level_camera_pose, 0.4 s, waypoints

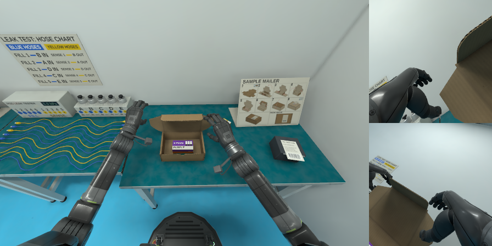R 108 469 404, -41 48 78, -21 -88 43, 69, tips 15 4 124, 21 89 125, 4 88 125, -13 89 121, -27 89 109. L -205 484 511, 12 57 81, -8 82 -56, 68, tips 15 -5 125, 21 -88 126, 4 -89 126, -13 -89 122, -27 -91 109. Base. Head 0 47. Camera 677, 0 74 67, 100 0 0
R527617351459548578479412543069t500500500i500500500m500500500r500500500l500500500 L449621378512557581492582444068t500500500i500500500m500500500r500500500l500500500 B500500500 E500500

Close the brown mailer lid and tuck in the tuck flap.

R544621365479556580486417554069t500501500i500499500r500499500l500501500 L449621377512557581492582444068i500499500
